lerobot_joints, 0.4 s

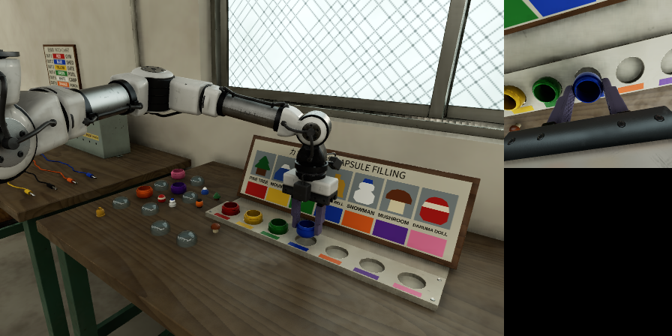R joints -22 96 100 93 -95 -79 -71, 737 -224 51, 0 -1 -100, 1 -100 1, 45. Torso joints 647. Base. Camera 137 -526 416, 75 58 -33, 62 -79 2
{"j1.pos": -21.8, "j2.pos": 95.9, "j3.pos": 100.4, "j4.pos": 93.5, "j5.pos": -95.3, "j6.pos": -78.8, "j7.pos": -71.5, "grip.pos": 41, "t1.pos": 647.4, "forward.pos": 0.0, "left.pos": 0.0, "turn_left.pos": 0.0}

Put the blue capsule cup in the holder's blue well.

{"j1.pos": -21.6, "j2.pos": 94.0, "j3.pos": 101.7, "j4.pos": 93.4, "j5.pos": -93.4, "j6.pos": -77.6, "j7.pos": -71.7, "grip.pos": 38, "t1.pos": 647.4, "forward.pos": -0.2, "left.pos": 0.2, "turn_left.pos": 0.0}
